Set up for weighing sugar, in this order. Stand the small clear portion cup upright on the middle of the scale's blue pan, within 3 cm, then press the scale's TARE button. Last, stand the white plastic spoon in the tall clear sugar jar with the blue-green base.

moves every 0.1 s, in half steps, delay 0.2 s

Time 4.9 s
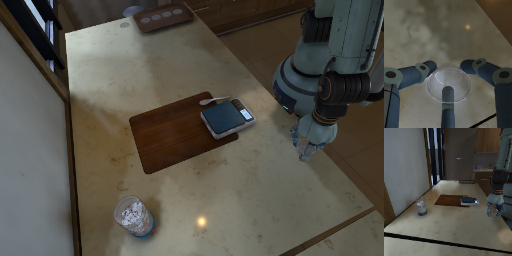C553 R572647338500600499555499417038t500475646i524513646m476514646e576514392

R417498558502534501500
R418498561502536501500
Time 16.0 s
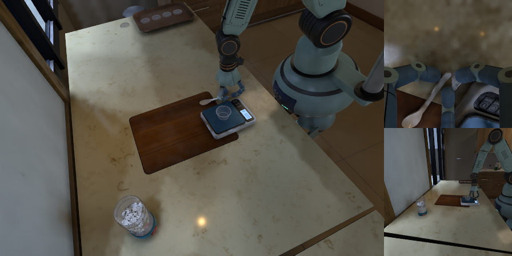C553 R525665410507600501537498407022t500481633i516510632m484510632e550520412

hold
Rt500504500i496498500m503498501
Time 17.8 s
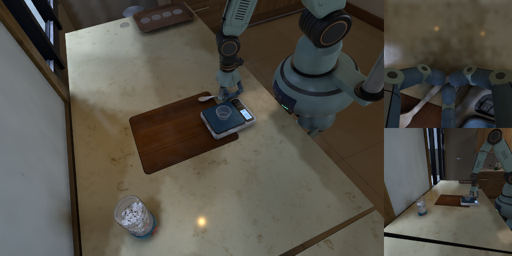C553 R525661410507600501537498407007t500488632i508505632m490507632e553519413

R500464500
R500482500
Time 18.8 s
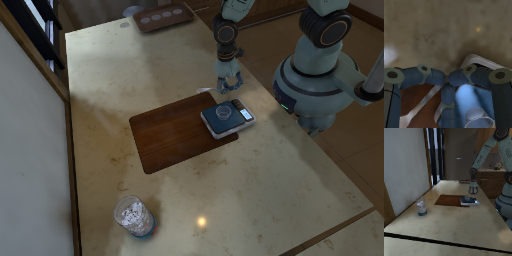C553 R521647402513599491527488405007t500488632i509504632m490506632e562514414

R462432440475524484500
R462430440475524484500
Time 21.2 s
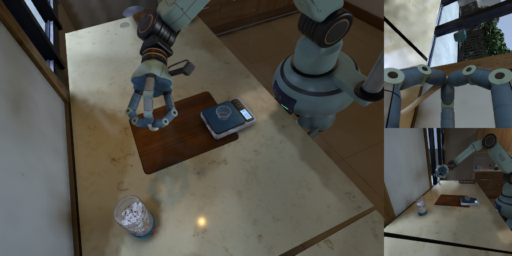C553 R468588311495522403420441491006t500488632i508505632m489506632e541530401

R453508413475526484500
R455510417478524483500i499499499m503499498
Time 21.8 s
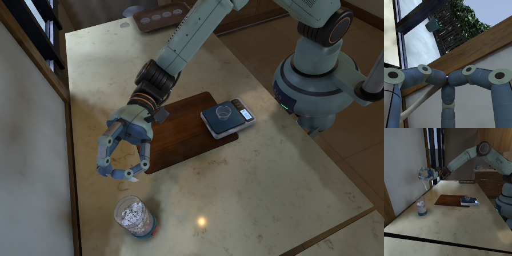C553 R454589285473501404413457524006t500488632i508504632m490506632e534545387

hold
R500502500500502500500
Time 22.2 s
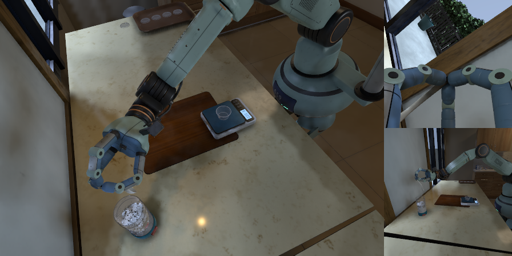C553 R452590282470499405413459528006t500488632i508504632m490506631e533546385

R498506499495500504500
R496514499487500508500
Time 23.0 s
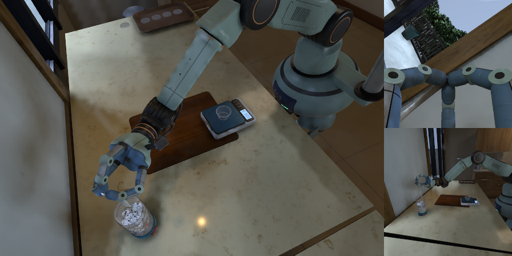C553 R451601282471480406418455535005t500488632i508504632m490506631e526561380

R500542497526500492500
R500530497531500488500
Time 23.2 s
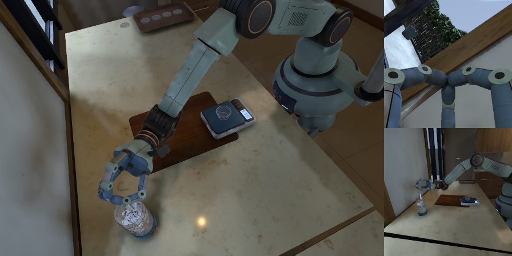C553 R450607282471485406418454533005t500488632i508504632m490506631e526563380

R498522499533500489500
R497522498534500491500
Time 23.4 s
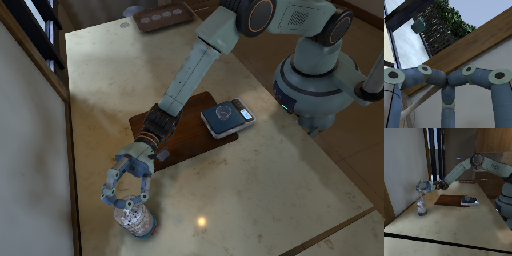C553 R450611282471496404416454528005t500488632i508504632m490506631e526561381

R498520496534500488500
R500522497534500488500
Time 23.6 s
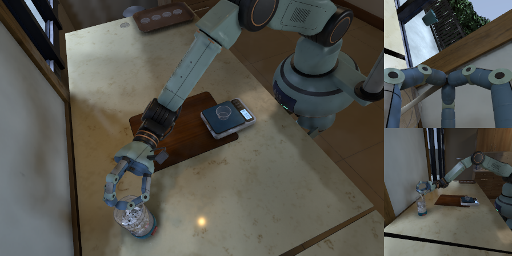C553 R450614282471509405414454522005t500488632i508504631m490506631e528558381

R498518499530500490500
R498518499526500492500
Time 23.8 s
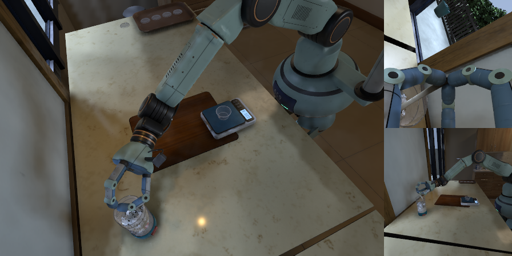C553 R450617281471523407412455516005t500488632i508504631m490506631e529556381

R498518499519500494500
R498516499512500497500m501499499
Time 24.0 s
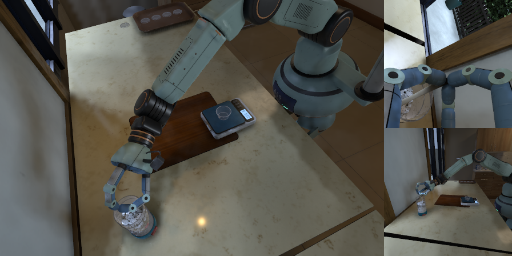C553 R450620282472534410411457511005t500488632i508504631m490506631e529555381

Rt500501500m500499500
R501504498t500499500i501501500m499501500
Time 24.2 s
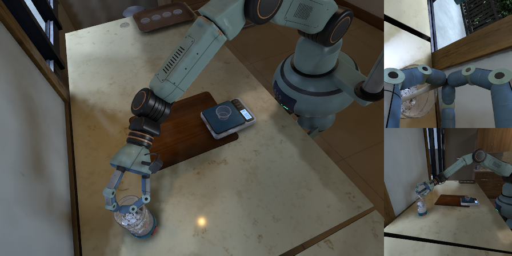C553 R449621281473537411410457510005t500488632i507504631m490506631e529556381

Rt500496500i503502500m497502500
Ri504502500m497502500
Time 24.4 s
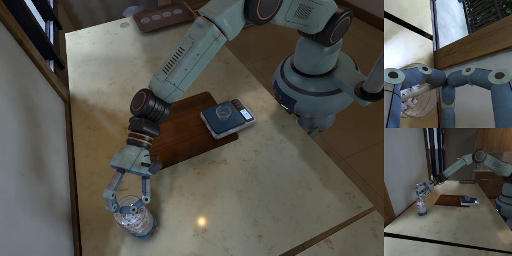C553 R450621281473538411410457510006t500488632i508504631m490506632e529556381

hold
Rm499500500
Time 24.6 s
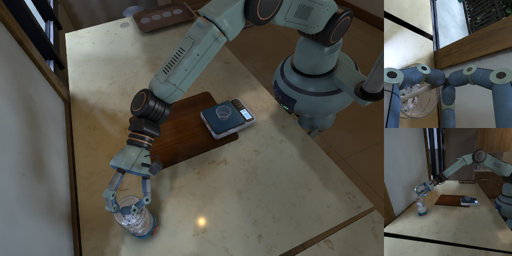C553 R450621281473538411410457509011t500485632i510506631m488508631e529556381

hold
hold
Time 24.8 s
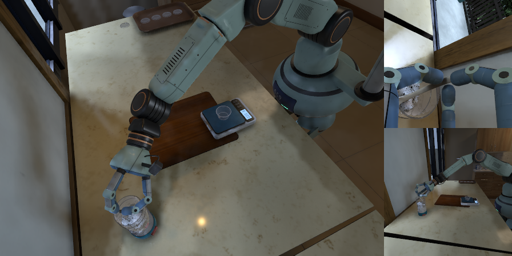C553 R450621281473538411410457509013t500484632i511506631m487508632e529556381

hold
hold
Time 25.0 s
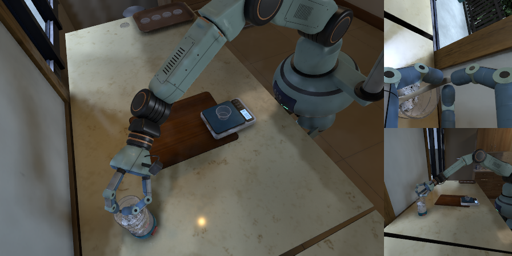C553 R450621281473538411410457509013t500484632i511506631m487508632e529556381

hold
R501490506t500489501i510506501m491505501
R503480512t500485500i514509501m487507500
R508472526i513508501m488507501
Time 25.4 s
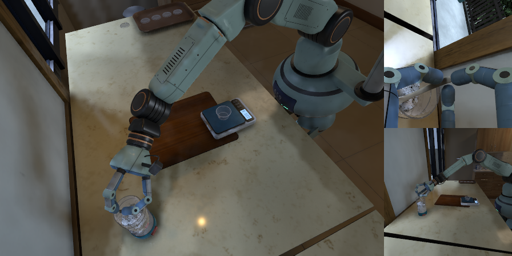C553 R450621282473538411410457510017t500482632i513507631m486508632e529555381

R513466537t500499500i504502501m497502501
R515456546t500495503i508504505m492504505
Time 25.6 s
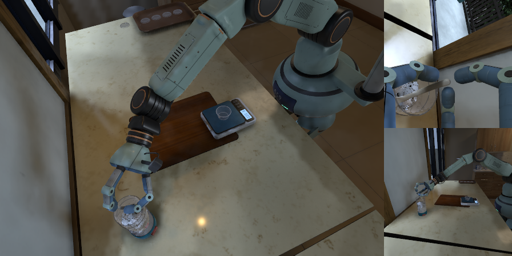C553 R450619283473537411410457510034t500473633i521512632m479512632e531552383

R515448551t500494504
R516442549i506504503
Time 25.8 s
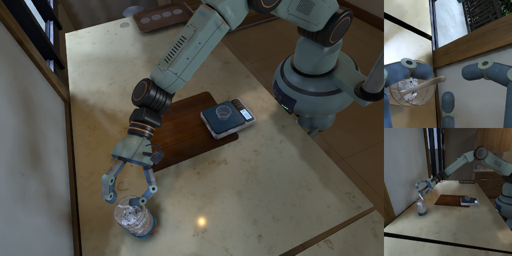C553 R452614288473537411410457510040t500472633i524514632m476514633e533546386

R514442545
R511452536
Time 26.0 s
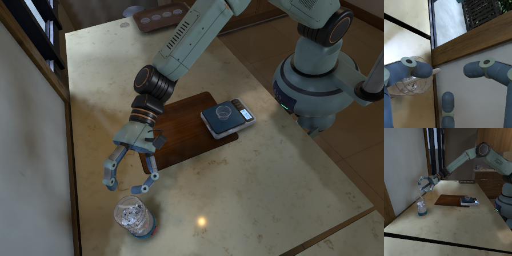C553 R453608293473537411410457510051t500467636i529516636m471517636e536540390

R508466523
R504484511
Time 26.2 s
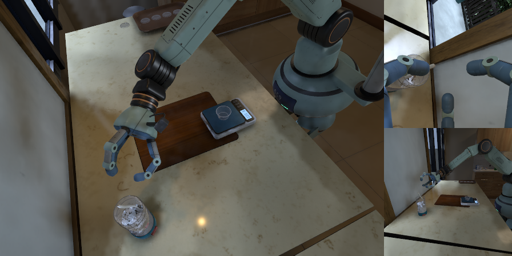C553 R455602298472537411410457510054t500465636i530518637m469517637e539536393

hold
hold
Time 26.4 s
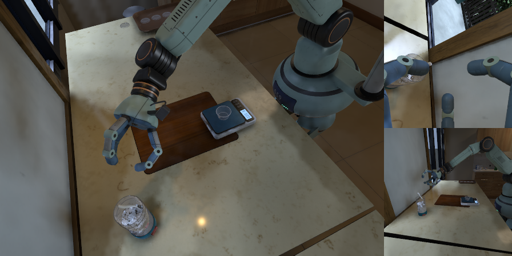C553 R456599300473537411410457510055t500465636i531518637m469517637e540534394

hold
hold
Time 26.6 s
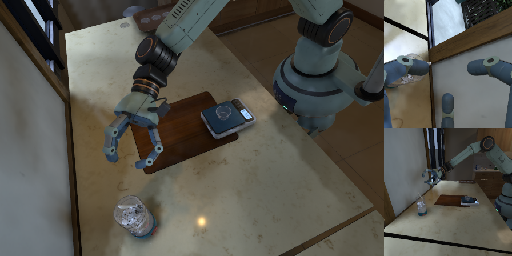C553 R456599300473538411410457510055t500465636i531518637m469517637e540534394

hold
hold
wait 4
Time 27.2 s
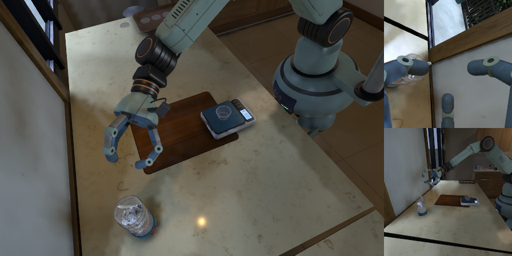C553 R456599300473538411410457510055t500465636i531518637m469517637e540534394

hold
hold
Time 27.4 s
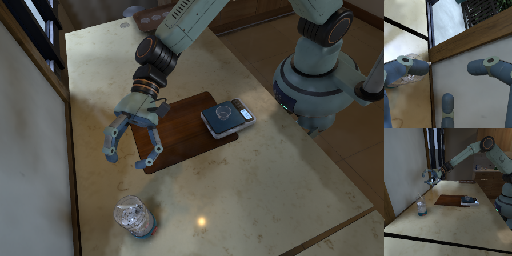C553 R456599300473538411410457510055t500465636i531518637m469517637e540534394

hold
hold
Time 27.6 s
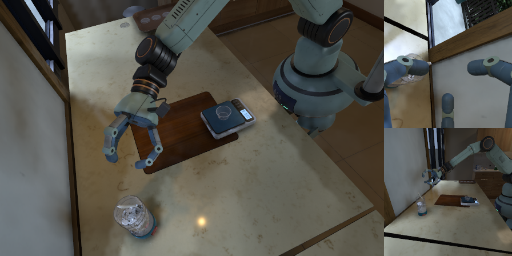C553 R456599300473538411410457510055t500465636i531518637m469517637e540534394

hold
hold
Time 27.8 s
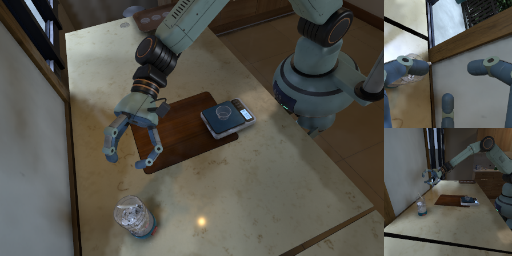C553 R456599300473538411410457510055t500465636i531518637m469517637e540534394

hold
hold
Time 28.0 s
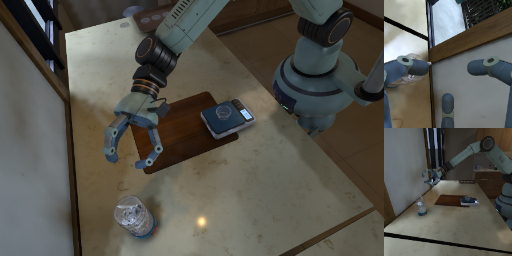C553 R456599300473538411410457510055t500465636i531518637m469517637e540534394

done
